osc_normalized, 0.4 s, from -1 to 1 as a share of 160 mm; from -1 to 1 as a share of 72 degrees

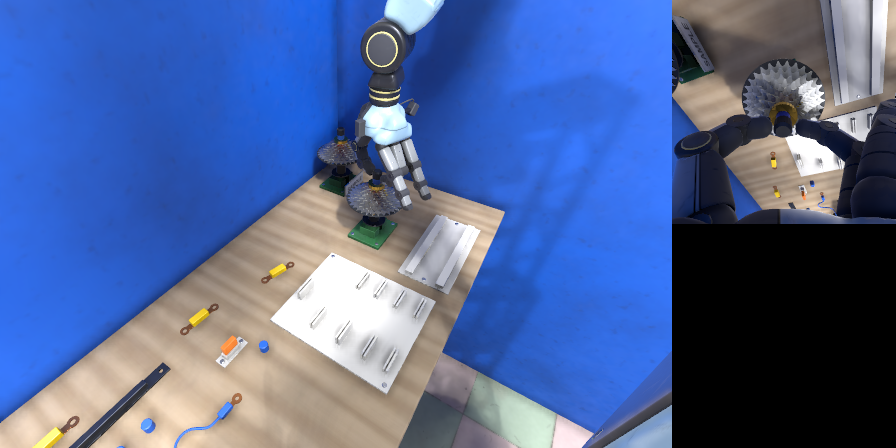R 695 -138 165, 0 0 -100, -100 -6 0, 27, tips 0 -26 158, 30 119 162, 0 24 160, -30 124 157. Camera 184 282 597, 64 -39 -66, -53 -85 -1

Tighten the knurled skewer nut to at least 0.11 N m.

[-0.004, 0.001, 0.004, 0.002, 0.006, -0.046, 0.95, 0.000, 0.006, -0.014, 0.000, -0.016, 0.022, 0.000, -0.036, -0.022, 0.000, -0.032, 0.025]
